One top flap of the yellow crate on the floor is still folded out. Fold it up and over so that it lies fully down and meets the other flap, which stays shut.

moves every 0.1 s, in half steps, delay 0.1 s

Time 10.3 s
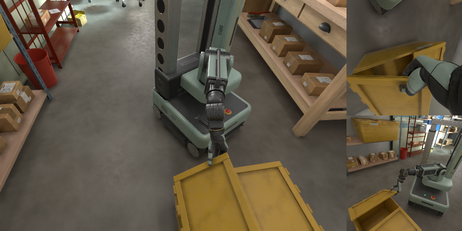C548 R557696354470551420561575525012t514532624i521559625m504560625r487560622e561648410

R543584510510496545500
R533578507511496540500
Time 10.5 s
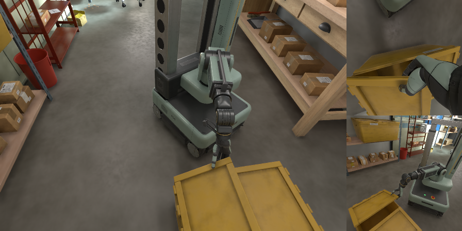C548 R560703354463549421550582528012t515532624i520559625m504560625r488559622e568654410

R525570506510496535500
R519562505509498531500
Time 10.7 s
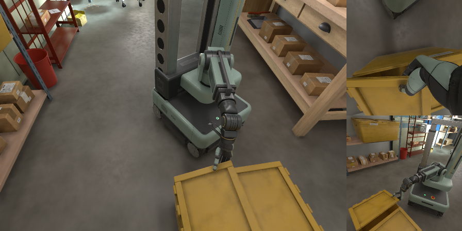C548 R562708355460547421542586530012t515532624i520559625m504560625r488559622e571656409

R512548503508498524500t501504499
R510534503505500516500
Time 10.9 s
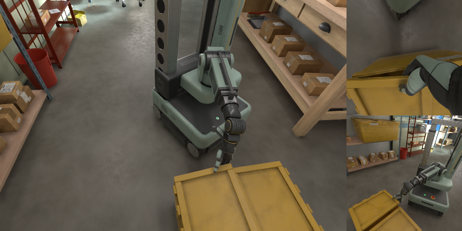C548 R563714355456544422533589532013t515532624i520559625m504560625r488559622e578663408

R504520502505500509500
hold
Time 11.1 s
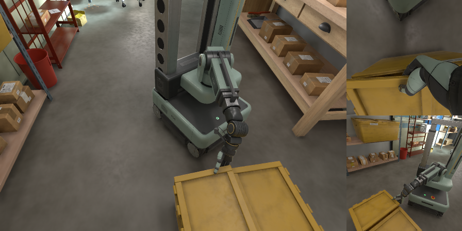C548 R564716355454543422529590533013t515532624i520559625m504560625r488559622e579664408

R501502502
hold
